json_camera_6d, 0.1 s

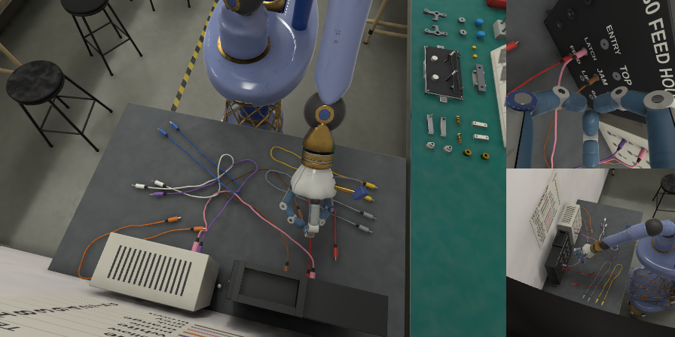R 112 131 605, -6 93 36, -88 12 -46, 10, tips 0 -13 131, 11 6 130, -11 6 130. Base. Camera 809, 2 -39 -92
{"arm": {"position": [0.112, 0.131, 0.605], "rotation": [0.469, 0.349, -0.811, -0.881, 0.118, -0.458], "gripper": 0.010, "thumb": [0.000, -0.013, 0.131], "index": [0.011, 0.006, 0.130], "middle": [-0.011, 0.006, 0.130]}, "base": [0.000, 0.000, 0.000]}

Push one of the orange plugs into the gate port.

{"arm": {"position": [0.058, 0.114, 0.591], "rotation": [0.617, 0.253, -0.745, -0.778, 0.340, -0.529], "gripper": 0.014, "thumb": [0.000, -0.015, 0.132], "index": [0.014, 0.008, 0.132], "middle": [-0.014, 0.008, 0.133]}, "base": [0.000, 0.000, 0.000]}
